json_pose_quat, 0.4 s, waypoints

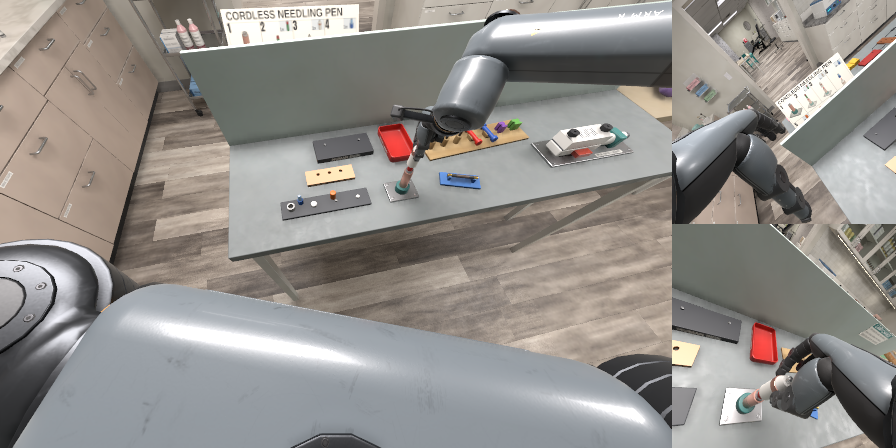R 551 -113 167, 1 -1 -100, 99 -11 1, 11, tips 18 27 124, 25 64 125, 6 45 63, -14 43 56. L 500 361 452, 0 0 -100, -97 -26 0, 96, tips 17 13 122, 29 -106 123, 6 -107 125, -18 -107 121. Base. Head 10 62. Camera 114 11 552, 47 8 -88, 17 -98 0
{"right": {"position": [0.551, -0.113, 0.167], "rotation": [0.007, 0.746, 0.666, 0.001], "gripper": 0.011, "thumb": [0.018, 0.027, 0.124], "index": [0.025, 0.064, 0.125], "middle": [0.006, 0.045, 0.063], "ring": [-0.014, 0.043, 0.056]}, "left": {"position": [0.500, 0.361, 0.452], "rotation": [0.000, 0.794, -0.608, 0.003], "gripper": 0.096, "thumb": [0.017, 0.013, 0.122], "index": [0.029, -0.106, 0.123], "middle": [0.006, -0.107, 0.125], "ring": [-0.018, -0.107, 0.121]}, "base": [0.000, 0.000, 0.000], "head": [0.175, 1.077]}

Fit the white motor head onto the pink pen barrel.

{"right": {"position": [0.553, -0.113, 0.155], "rotation": [0.013, 0.746, 0.666, -0.008], "gripper": 0.000, "thumb": [0.019, 0.040, 0.121], "index": [0.024, 0.051, 0.121], "middle": [0.006, 0.044, 0.064], "ring": [-0.013, 0.043, 0.056]}, "left": {"position": [0.500, 0.362, 0.452]}, "head": [0.175, 1.075]}
